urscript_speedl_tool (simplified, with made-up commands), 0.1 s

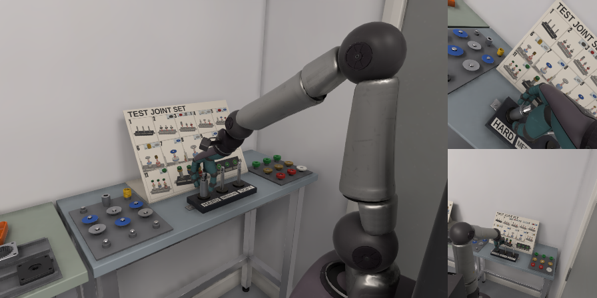R -49 381 786, 0 100 0, -75 0 66, 37, tips 15 21 124, 24 72 125, 6 73 125, -10 41 64, -22 40 58. Base. Camera 428, 1 32 95, 100 -3 0

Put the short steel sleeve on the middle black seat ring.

speedl(in_tool([0.003, -0.009, -0.059, 0.00, 0.00, 0.00]), a=5)
rq_move(157)
set_thumb([0.000, 0.000, 0.000])
set_index([0.000, 0.000, 0.000])
set_middle([0.000, 0.000, 0.000])
set_ring([0.000, 0.000, 0.000])
set_little([0.009, -0.003, 0.011])
set_base([0.000, 0.000, 0.00])
